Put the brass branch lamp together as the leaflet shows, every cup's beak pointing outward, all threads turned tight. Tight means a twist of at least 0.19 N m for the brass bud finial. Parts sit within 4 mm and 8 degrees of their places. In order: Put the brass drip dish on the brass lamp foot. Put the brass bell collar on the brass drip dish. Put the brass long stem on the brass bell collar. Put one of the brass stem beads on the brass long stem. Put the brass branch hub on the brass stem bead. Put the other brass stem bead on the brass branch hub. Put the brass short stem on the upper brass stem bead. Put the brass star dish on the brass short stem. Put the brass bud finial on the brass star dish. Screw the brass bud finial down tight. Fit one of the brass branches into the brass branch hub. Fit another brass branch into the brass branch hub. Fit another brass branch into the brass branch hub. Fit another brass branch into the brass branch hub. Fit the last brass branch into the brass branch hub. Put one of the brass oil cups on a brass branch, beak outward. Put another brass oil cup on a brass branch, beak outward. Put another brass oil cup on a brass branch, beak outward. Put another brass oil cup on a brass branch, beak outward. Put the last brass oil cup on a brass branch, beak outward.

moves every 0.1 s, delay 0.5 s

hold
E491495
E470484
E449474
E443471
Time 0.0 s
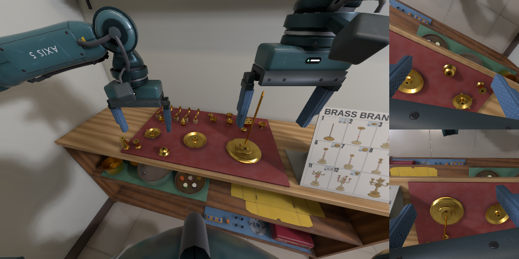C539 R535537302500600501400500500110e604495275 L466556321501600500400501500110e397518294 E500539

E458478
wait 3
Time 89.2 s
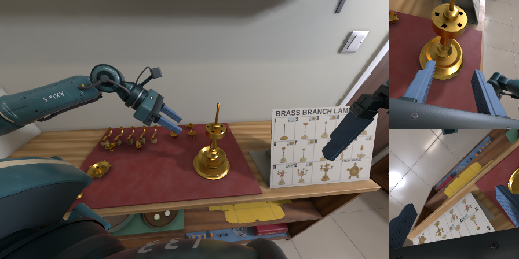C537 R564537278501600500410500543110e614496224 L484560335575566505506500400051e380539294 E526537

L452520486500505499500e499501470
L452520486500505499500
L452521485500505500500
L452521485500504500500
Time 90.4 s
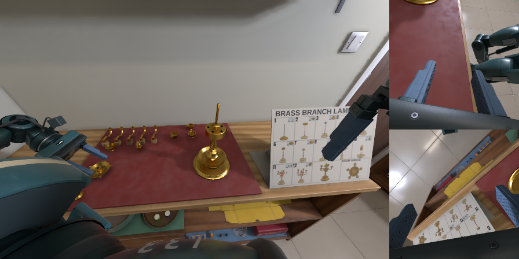C537 R564537278501600500410500543110e614496224 L417587315580559488485500401051e372534247 E526537

L485507496
hold
hold
hold
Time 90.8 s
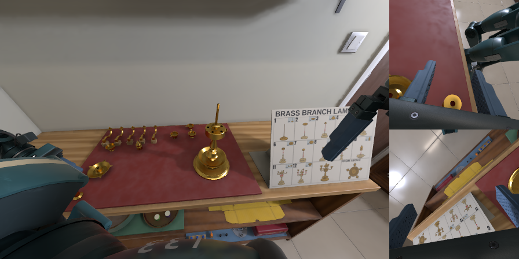C537 R564538278501600501410500543110e614496224 L396595308580558484480501402051e372537249 E526537

hold
hold
L500501501
hold
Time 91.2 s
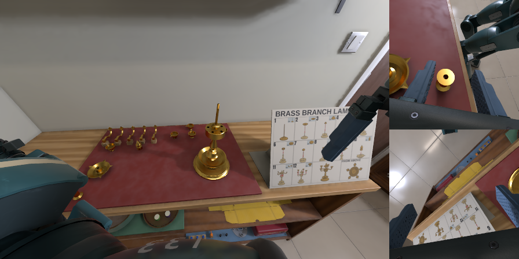C537 R564538278501600500410500543110e614496224 L391598307579558482478500403051e372537250 E526537

hold
hold
L503509502
L507519503
L508521502
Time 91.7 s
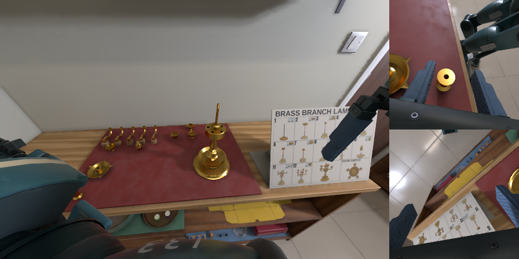C537 R564538278501600500410500543110e614496224 L391598307579559482478500403051e372537251 E526537

L507520501501500500500
L506517500
L504512499
L502506499
hold
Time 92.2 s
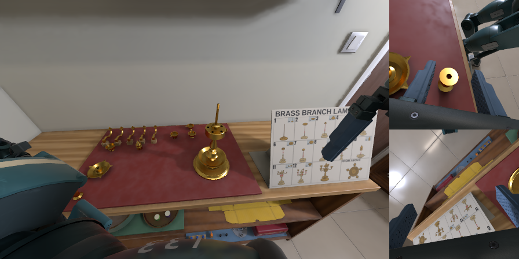C537 R564538278501600500410500543110e614496224 L393603308579559481477500403051e372539253 E526537

hold
L500500500
L500500500500500500460
L500500500500500500460
